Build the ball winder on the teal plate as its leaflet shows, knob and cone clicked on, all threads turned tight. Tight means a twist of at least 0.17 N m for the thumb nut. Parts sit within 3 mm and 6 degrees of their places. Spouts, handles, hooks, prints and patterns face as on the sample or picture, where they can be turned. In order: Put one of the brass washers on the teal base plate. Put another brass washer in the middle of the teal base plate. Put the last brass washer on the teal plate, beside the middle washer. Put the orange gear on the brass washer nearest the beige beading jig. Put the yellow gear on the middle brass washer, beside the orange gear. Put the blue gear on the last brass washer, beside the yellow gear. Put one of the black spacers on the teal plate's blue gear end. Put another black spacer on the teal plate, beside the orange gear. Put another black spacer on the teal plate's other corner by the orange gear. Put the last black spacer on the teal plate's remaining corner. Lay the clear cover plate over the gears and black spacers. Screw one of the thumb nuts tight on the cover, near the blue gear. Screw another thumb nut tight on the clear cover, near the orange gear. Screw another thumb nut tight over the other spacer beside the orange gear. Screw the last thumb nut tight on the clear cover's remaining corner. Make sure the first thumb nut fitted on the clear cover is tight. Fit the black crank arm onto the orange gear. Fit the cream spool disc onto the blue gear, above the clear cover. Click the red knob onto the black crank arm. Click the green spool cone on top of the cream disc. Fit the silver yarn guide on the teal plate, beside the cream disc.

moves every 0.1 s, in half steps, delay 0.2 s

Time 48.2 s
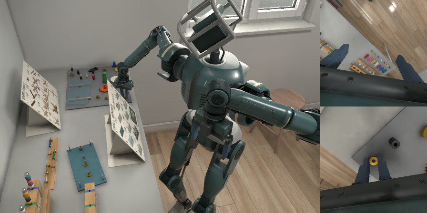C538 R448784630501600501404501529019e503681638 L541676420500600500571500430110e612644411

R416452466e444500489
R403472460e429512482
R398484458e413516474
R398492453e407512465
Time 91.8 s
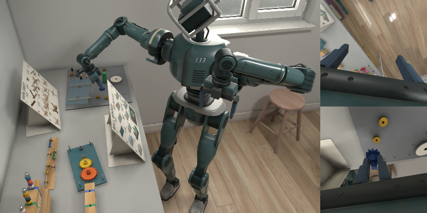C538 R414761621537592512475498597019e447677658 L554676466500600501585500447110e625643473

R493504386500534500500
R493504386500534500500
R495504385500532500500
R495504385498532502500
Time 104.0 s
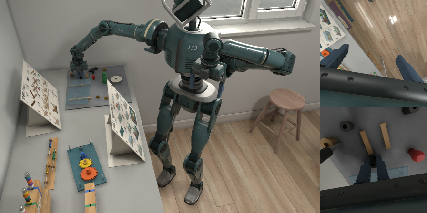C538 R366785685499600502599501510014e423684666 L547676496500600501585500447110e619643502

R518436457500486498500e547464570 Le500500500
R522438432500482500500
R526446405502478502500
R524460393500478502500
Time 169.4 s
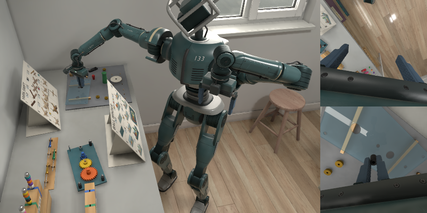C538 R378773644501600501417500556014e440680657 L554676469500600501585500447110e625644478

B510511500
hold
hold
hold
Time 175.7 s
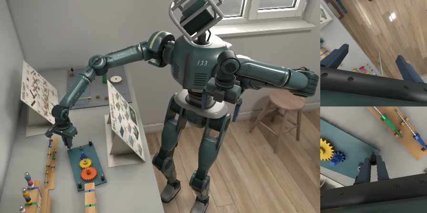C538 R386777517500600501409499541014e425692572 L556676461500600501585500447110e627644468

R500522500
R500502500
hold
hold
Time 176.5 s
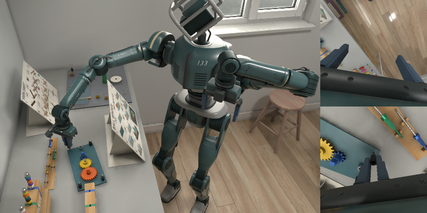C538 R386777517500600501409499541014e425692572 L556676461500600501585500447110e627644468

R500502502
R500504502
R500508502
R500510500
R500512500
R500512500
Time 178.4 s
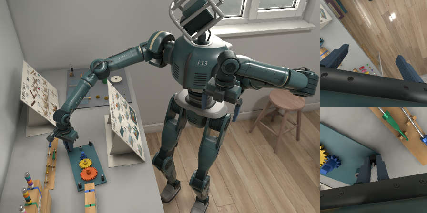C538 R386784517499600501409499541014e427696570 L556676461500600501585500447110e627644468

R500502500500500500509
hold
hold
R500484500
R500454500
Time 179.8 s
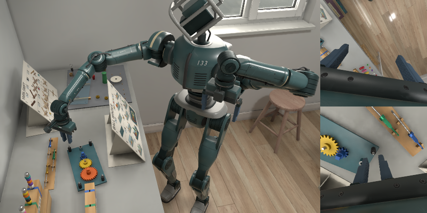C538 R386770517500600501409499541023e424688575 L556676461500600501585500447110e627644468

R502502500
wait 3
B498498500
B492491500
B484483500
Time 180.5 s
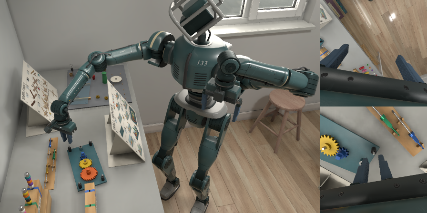C538 R386770517500600501409499541023e424688575 L556676461500600501585500447110e627644468

B477475501
R499500504 B473471501
B473471501
B476475501
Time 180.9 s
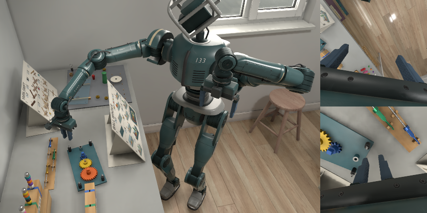C538 R384770525500600501409499541023e422688583 L554676469500600501585500447110e625644476

B483482501
B492491500
hold
hold
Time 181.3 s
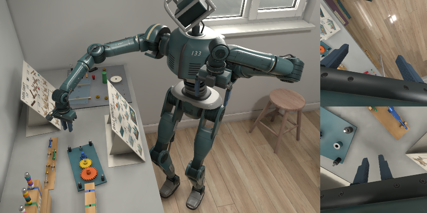C538 R381770539500600501409499541023e419688597 L551675484500600500585500448110e622644491

hold
hold
hold
hold
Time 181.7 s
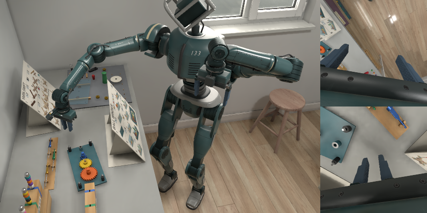C538 R381770539500600501409499541023e419688597 L551676483500600501585500448110e622644491

R497490523500506500540
R495482549500514500540
R491484578500520498540
R489494594500522498540
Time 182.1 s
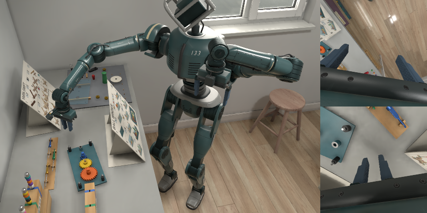C538 R381769540500600501409499542025e418688599 L551676484500600501585500447110e622644491

R489502605500524498540
R489506607498524498536
R489506607498526498500
R489506607500526498500
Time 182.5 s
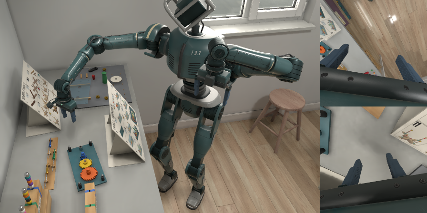C538 R379768559500600501417500556061e416685617 L551676484500600501585500447110e622644491

R489506605500524498500
R487508605500524498500
R487508607500524498500
R489506607500524498500
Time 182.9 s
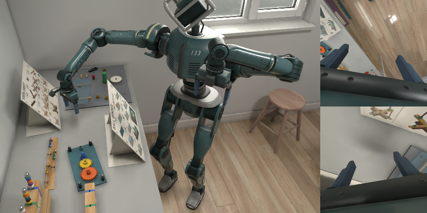C538 R377769581501600500428501570088e418683635 L551676484500600501585500447110e622644491

R489506605500526500500
R489506605500526500500
R489508607498524498500
R487506607498524498500
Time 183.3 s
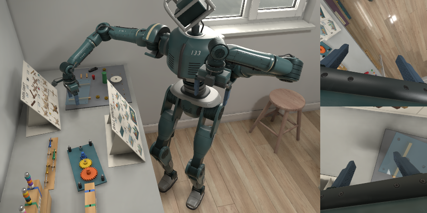C538 R375770604502600499442502582088e423682650 L551676484500600501585500447110e622644491

R487506607500524500500
R487506605500524500500
R489508605500526500500
R489508605498526500500
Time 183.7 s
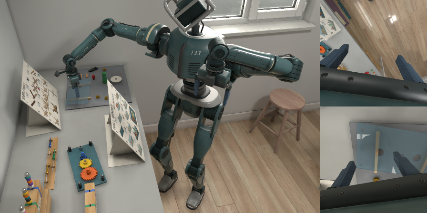C538 R373771626502600498458503591088e428680660 L551676484500600501585500447110e622644491

R489508607498524498500e515502520 Le500500500
R487508605498524498500
R488512597500522500500
R490518586500520500500
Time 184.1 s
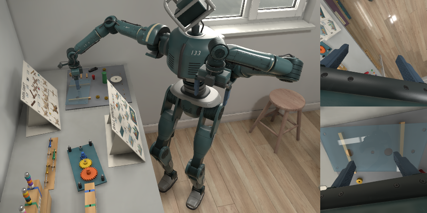C538 R371772649501600496475504597088e432678665 L551676484500600501585500447110e622644491

R495524561500516500500
R495526537500510500500
R498518516
hold
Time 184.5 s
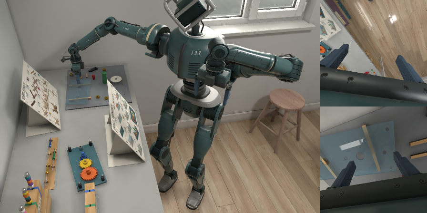C538 R369775666501600495489505599088e431680663 L551676484500600501585500447110e622644491

R500500500
R500500500
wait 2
R500506500
R500510500
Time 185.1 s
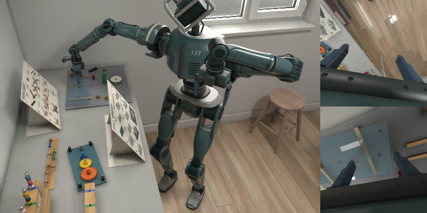C538 R368777669500600495491505599088e430681661 L551676484500600501585500447110e622644491

R498512500
R498512500
R500512500
R500512500
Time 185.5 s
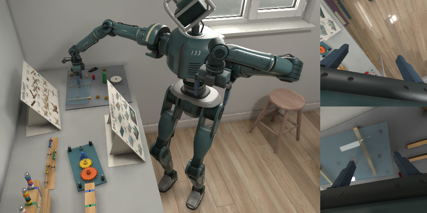C538 R368779669500600496491505599088e429681660 L551676484500600501585500447110e622644491

R500512500
R500512500
R500510500
R500510500
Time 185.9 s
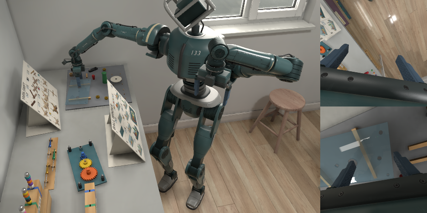C538 R368781669500600496490504599088e427683657 L551676484500600501585500447110e622644491

R500512498
R500512500
R500512500
R500510500e504508497
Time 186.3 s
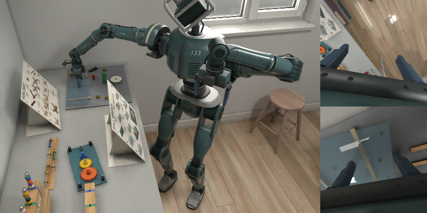C538 R368784668500600496490504599088e426684655 L551676484500600501585500447110e622644491

hold
hold
hold
hold
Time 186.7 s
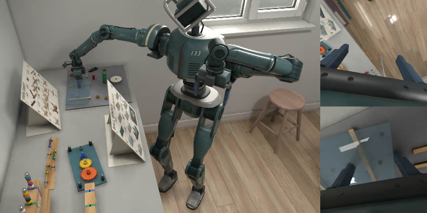C538 R368785668500600496490504599088e426686655 L551676484500600501585500448110e622644491

R500500500500500500460
R500500500500500500460
R500500500500500500460
R500500500500500500490
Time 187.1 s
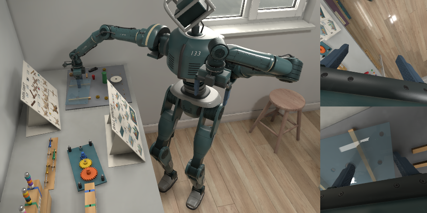C538 R368785668500600496490504599082e426686655 L551676484500600501585500447110e622644491

R500500500500500500490
R500500500500500500490
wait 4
R500486500
R502466498
R506438483500500500500
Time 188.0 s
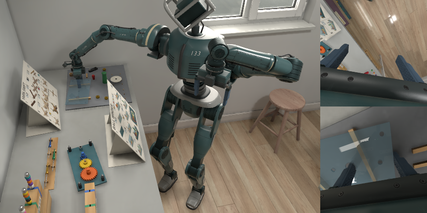C538 R368785668500600496490504599081e426686655 L551676484500600501585500447110e622644491

R507420467500498500500
R512426442500494500500e533464546 Le500500500
R517444423502494500500
R521466408502494500500
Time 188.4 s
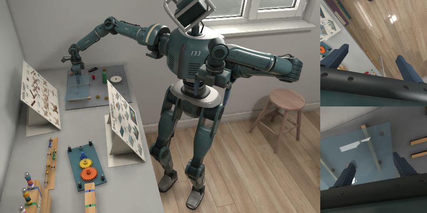C538 R369773664500600497490503599081e431679664 L551676484500600501585500447110e622644491

R520480402500494500500
R522490400500494500500
R522492398502494500500
R522492398502494500500
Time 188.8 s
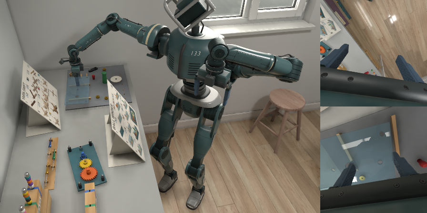C538 R373767645500600499485501599081e434675667 L551676484500600501585500447110e622644491

R524494400500494500500
R524494400500494500500
R524494400500494500500
R522492398500494500500
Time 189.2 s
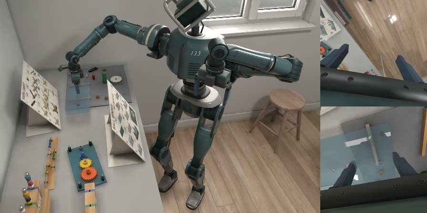C538 R378766623500600501481499598081e431677663 L551676484500600501585500447110e622644491

R522492400500494500500
R522492400500494500500
R524494400500494500500
R524494398500494500500
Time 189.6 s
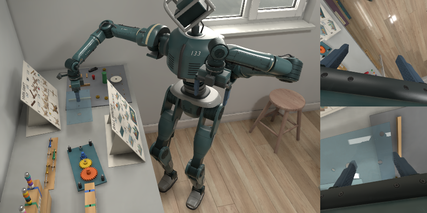C538 R382765602500600503477497597081e426681655 L551676484500600501585500447110e622644491

R522492398500494500500e472516429
R522492400502494500500e475514425
R522492400502494502500
R524494400500494502500
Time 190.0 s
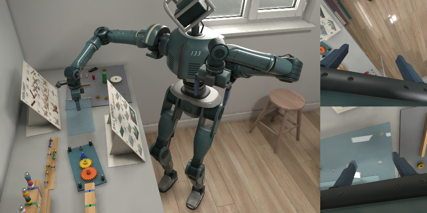C538 R386764581500600505473495596081e420685643 L551676484500600501585500447110e622644491

R524494400500494502500
R524492400500494500500
R524492398500494500500
R522492398500494500500
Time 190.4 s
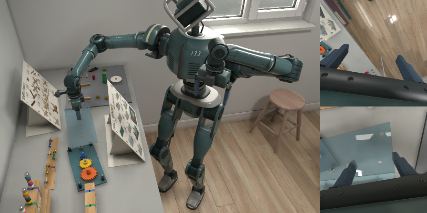C538 R391763560498600507469493595081e417689626 L551676484500600501585500447110e622644491

R522494400502494502500
R522494400500494502500
R524496400500494502500
R522498402500494500500
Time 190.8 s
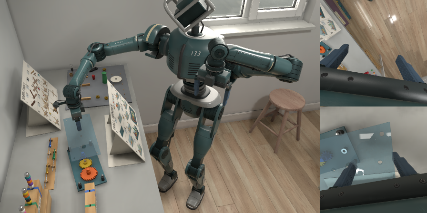C538 R395762539498600509465491593081e417691606 L551676484500600501585500447110e622644491

R521504408500494500500
R515514433500496502500
R510520458
R503514481
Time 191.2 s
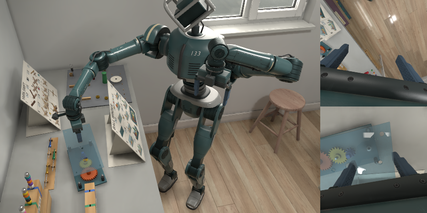C538 R400763519497599510461490592081e424693585 L551676484500600501585500447110e622644491

R501504494
hold
hold
R500500500
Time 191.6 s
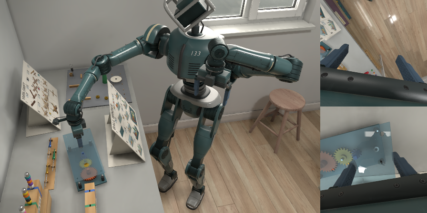C538 R400766515496599510461489591081e428695578 L551676484500600501585500447110e622644491

R500504500500500498500
R500508500
R502510500
R502510500
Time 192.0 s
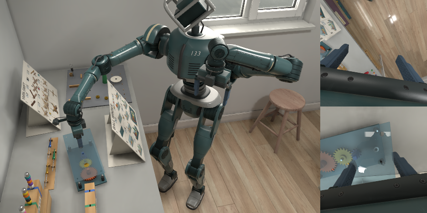C538 R400766516496599511461489591081e428695578 L551676484500600501585500447110e622644491

R502510500500500500500
R500512500
R500512500
R500510500
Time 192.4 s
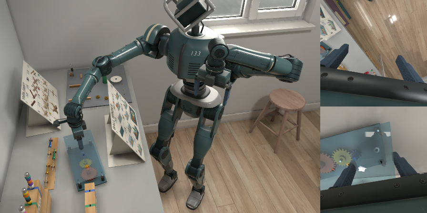C538 R401769516496599511461488591081e428696577 L551676484500600501585500447110e622644491

R502508500
R502508500
R500508500
R500508500
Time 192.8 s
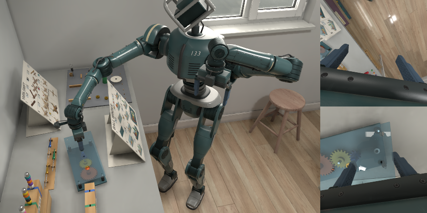C538 R401771516496599511461488591081e429697577 L551676484500600501585500447110e622644491

R500508500
R500508500
R500508500
R500508500
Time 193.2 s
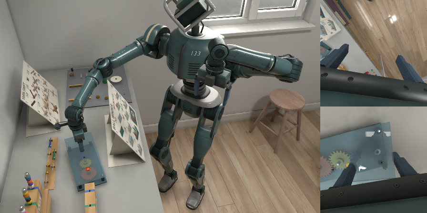C538 R401773516496599511461488591081e430698577 L551676484500600501585500447110e622644491

R500508500
hold
R500500500500500500500
hold
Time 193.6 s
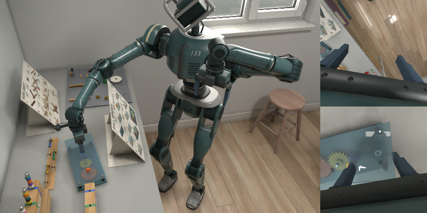C538 R401775516496599511461488591081e430699576 L551676484500600501585500447110e622644491

hold
R500498498
R501498496500500500509
hold
hold
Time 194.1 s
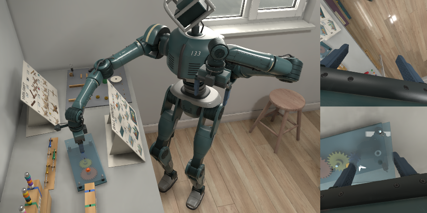C538 R401775516496599511461488591081e430699576 L551676484500600501585500447110e622644491

hold
R501500496
R503500495489500495500
R505500493480500491510
R505498493474500488503
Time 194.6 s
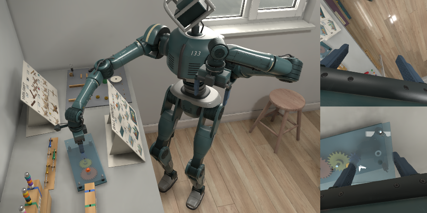C538 R401775516496599511461488591082e431699575 L551676484500600501585500447110e622644491

R505496491472500488500
R503500495472500488500
R503502495474500488500
R503502495474500488500
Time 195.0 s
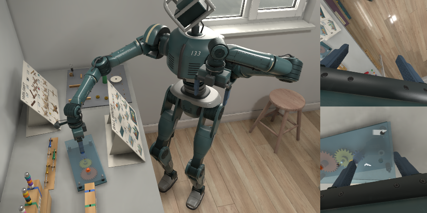C538 R401775515503600494461507592086e426700584 L551675484500600501585500447110e622644491

R501502496474500488500
R502502498474500488500
R502504498474500488500
R502508498
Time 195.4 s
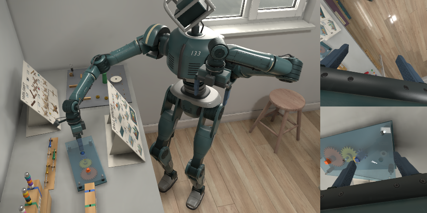C538 R401775515512596476462527589086e423702593 L551675484500600501585500447110e622644491

R502512498493500497500
R504514497
R504516497
R504518497
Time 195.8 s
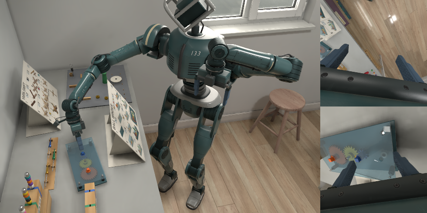C538 R401777515515593467464537586086e423705598 L551676484500600501585500447110e622644491

R502516498
R500510500
R499502506
R496490513
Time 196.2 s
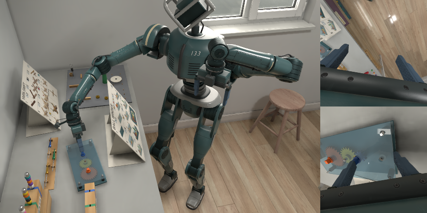C538 R401780515515593467464537586085e423706597 L551676484500600501585500447110e622644491

R492480517
R494484511
R497494505
hold
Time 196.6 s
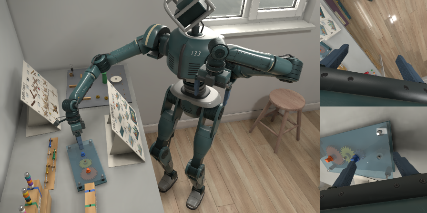C538 R400778518515593467464537586085e422706600 L551676484500600501585500447110e622644491

hold
R500474514502498500460
R501452532502496502460
R499448563505494503463
R503464591507492503500
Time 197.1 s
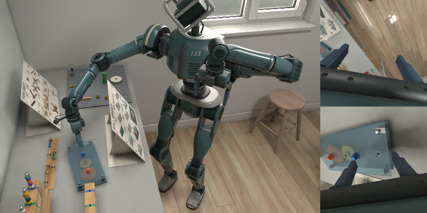C538 R400774519516593467463536586075e421704602 L551676484500600501585500447110e622644491

R501478607506490501500
R502488613506490501500
R502496615507492503500
R502498615505492503500
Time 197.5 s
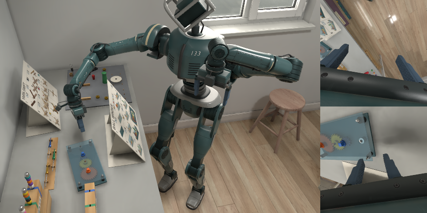C538 R400767538516595472457532584043e418698618 L551676484500600501585500447110e622644491

R502498615506490501500
R502498613506490501500
R502498613507492503500
R502498613507492503500
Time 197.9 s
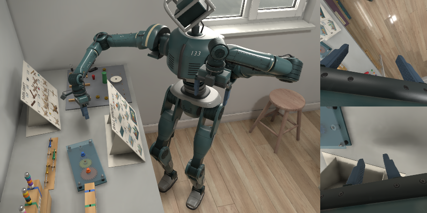C538 R401766562515596477451528583043e420692638 L551676484500600501585500447110e622644491

R500498613507492503500
R500498613505490503500
R500498613505490503500
R502498613507492503500
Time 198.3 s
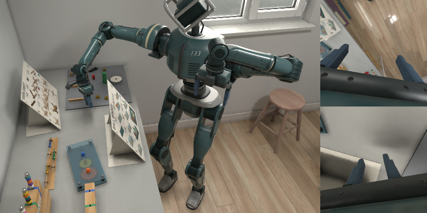C538 R401765586514597481446523581043e425682654 L551676484500600501585500447110e622644491

R502498613507492503500e542456551
R502500613505492503500e543460546
R500498613505492503500e544460542
R500498613507492503500e544464538
